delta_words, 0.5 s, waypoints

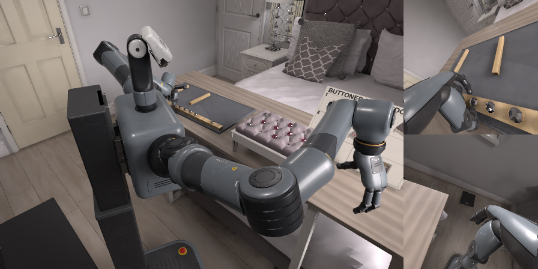R 406 524 513, -16 89 42, 34 45 -83, 96, tips 17 -13 122, 29 102 125, 6 107 124, -18 107 121. L -174 731 1403, -1 100 -1, 3 -1 -100, 15, tips 18 -24 108, 26 -68 109, 6 -44 75, -13 -40 67. Base. Camera 767, -1 56 83, 100 2 0

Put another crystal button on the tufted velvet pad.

R right 0t500500500i501503498m500500500r500500500 L down 14 tipaway 0 open 1t500500500i500500500m500500500r500500500 B500500500
